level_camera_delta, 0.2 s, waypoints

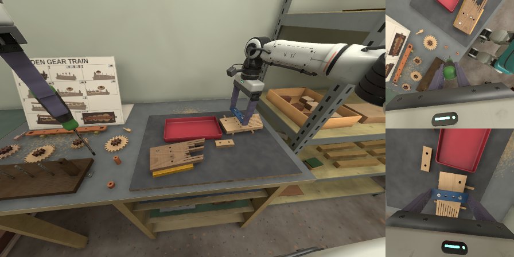R 207 334 483, -1 100 -1, -21 0 98, 111. L -299 147 244, 0 100 0, 75 0 -66, 31. Base. Camera 424, 0 65 76, 100 0 0

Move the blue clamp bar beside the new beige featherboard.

R508512506501500499490 L500499500500500500469
